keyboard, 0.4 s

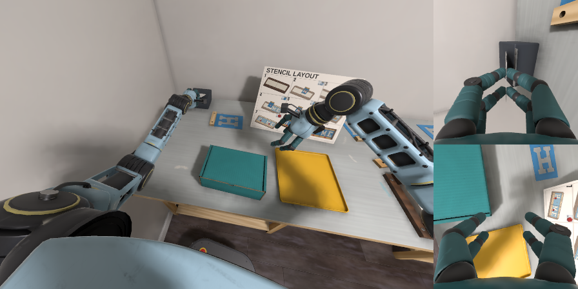R 229 387 348, -29 91 29, 36 -17 92, 62, tips 19 -40 131, 19 39 131, -19 39 131, -19 -39 131. L -119 446 694, 16 41 90, -7 91 -40, 0, tips 18 7 130, 19 -5 131, -19 -5 131, -19 7 130. Base. Camera 568, 0 78 63, 100 0 0

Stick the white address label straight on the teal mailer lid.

R> f1 w1 L> a2 r28 s10
